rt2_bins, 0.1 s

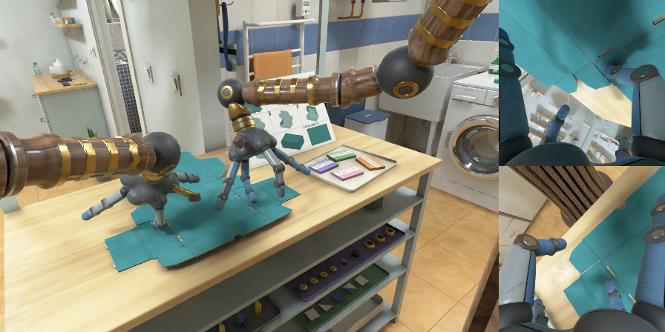R 521 -117 929, -53 0 -84, 84 1 -53, 122, tips 0 -52 179, 146 0 158, 0 89 179, -146 0 158. L 708 154 928, 71 -1 -71, -71 0 -71, 102, tips 0 69 180, 145 0 158, 0 -52 179, -145 0 158. Base. Camera -68 329 1377, 75 -49 -44, -57 -82 -4

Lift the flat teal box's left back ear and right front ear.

0 128 130 131 128 116 132 100 128 128 128 128 128 128 128 117 130 128 128 128 129 133 133 129 140 128 99 128 125 129 128 128 128 128 128 128 128 128 128 128 128 128
